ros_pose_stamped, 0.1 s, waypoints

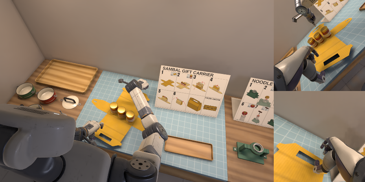R 722 -149 863, 11 -5 -99, 93 -35 12, 30, tips 16 16 109, 15 78 111, 7 43 74, -10 40 66, -22 39 60. L 353 56 876, 8 -3 -100, -93 35 -8, 39, tips 15 -11 115, 15 -86 118, 6 -44 74, -10 -40 66, -22 -39 60. Base. Camera -23 -234 1836, 60 9 -80, 15 -99 0
right_pose: {position: {x: 0.7223, y: -0.1491, z: 0.8630}, orientation: {x: 0.820, y: 0.568, z: 0.034, w: 0.051}}
right_gripper: {position: 0.0298}
right_thumb: {thumb_x: 0.0159, thumb_y: 0.0160, thumb_z: 0.1091}
right_index: {index_x: 0.0154, index_y: 0.0785, index_z: 0.1111}
right_middle: {middle_x: 0.0066, middle_y: 0.0431, middle_z: 0.0742}
right_ring: {ring_x: -0.0102, ring_y: 0.0401, ring_z: 0.0659}
right_little: {little_x: -0.0217, little_y: 0.0392, little_z: 0.0596}
left_pose: {position: {x: 0.3532, y: 0.0556, z: 0.8759}, orientation: {x: -0.567, y: 0.823, z: -0.032, w: 0.024}}
left_gripper: {position: 0.0387}
left_thumb: {thumb_x: 0.0153, thumb_y: -0.0109, thumb_z: 0.1149}
left_index: {index_x: 0.0151, index_y: -0.0855, index_z: 0.1178}
left_middle: {middle_x: 0.0064, middle_y: -0.0437, middle_z: 0.0740}
left_ring: {ring_x: -0.0097, ring_y: -0.0403, ring_z: 0.0657}
left_little: {little_x: -0.0216, little_y: -0.0393, little_z: 0.0597}
base: {forward: 0.0000, left: 0.0000, turn_left: 0.000}

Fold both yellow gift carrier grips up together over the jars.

right_pose: {position: {x: 0.7140, y: -0.1669, z: 0.8606}, orientation: {x: 0.821, y: 0.569, z: -0.027, w: -0.040}}
right_gripper: {position: 0.0368}
right_thumb: {thumb_x: 0.0149, thumb_y: 0.0108, thumb_z: 0.1133}
right_index: {index_x: 0.0149, index_y: 0.0830, index_z: 0.1154}
right_middle: {middle_x: 0.0066, middle_y: 0.0431, middle_z: 0.0743}
right_ring: {ring_x: -0.0103, ring_y: 0.0400, ring_z: 0.0645}
right_little: {little_x: -0.0214, little_y: 0.0392, little_z: 0.0597}
left_pose: {position: {x: 0.3607, y: 0.0714, z: 0.8837}, orientation: {x: -0.557, y: 0.807, z: -0.160, w: 0.113}}
left_gripper: {position: 0.0544}
left_thumb: {thumb_x: 0.0163, thumb_y: -0.0004, thumb_z: 0.1243}
left_index: {index_x: 0.0152, index_y: -0.0943, index_z: 0.1253}
left_middle: {middle_x: 0.0064, middle_y: -0.0439, middle_z: 0.0737}
left_ring: {ring_x: -0.0097, ring_y: -0.0402, ring_z: 0.0655}
left_little: {little_x: -0.0214, little_y: -0.0394, little_z: 0.0593}
base: {forward: -0.0001, left: -0.0003, turn_left: 0.000}
